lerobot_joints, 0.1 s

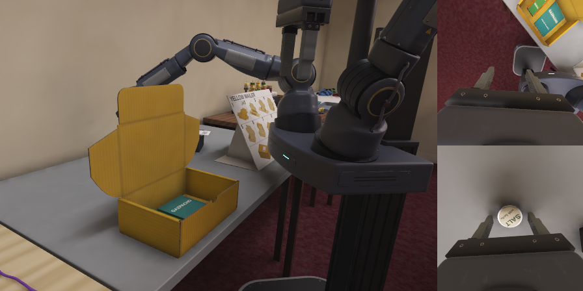R joints 8 72 -21 49 0 55 26, 629 -338 23, 0 -1 -100, -64 -77 0, 77. L joints -1 -13 -4 112 -21 81 0, 293 314 382, 0 0 -100, -1 -100 0, 70. Torso joints 574. Base. Camera 511 822 396, -17 -95 -28, -99 16 5
{"right_j1.pos": 7.6, "right_j2.pos": 72.2, "right_j3.pos": -20.9, "right_j4.pos": 49.3, "right_j5.pos": 0.2, "right_j6.pos": 54.7, "right_j7.pos": 25.9, "right_grip.pos": 70, "left_j1.pos": -0.7, "left_j2.pos": -13.5, "left_j3.pos": -3.8, "left_j4.pos": 111.8, "left_j5.pos": -21.1, "left_j6.pos": 80.9, "left_j7.pos": -0.1, "left_grip.pos": 63, "t1.pos": 573.9, "forward.pos": 0.0, "left.pos": 0.0, "turn_left.pos": 0.0}

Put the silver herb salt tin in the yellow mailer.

{"right_j1.pos": 8.1, "right_j2.pos": 73.3, "right_j3.pos": -20.8, "right_j4.pos": 48.8, "right_j5.pos": 0.2, "right_j6.pos": 53.8, "right_j7.pos": 25.9, "right_grip.pos": 70, "left_j1.pos": -0.7, "left_j2.pos": -13.5, "left_j3.pos": -3.8, "left_j4.pos": 111.8, "left_j5.pos": -21.2, "left_j6.pos": 80.9, "left_j7.pos": -0.1, "left_grip.pos": 63, "t1.pos": 574.0, "forward.pos": -0.1, "left.pos": 0.0, "turn_left.pos": 0.0}
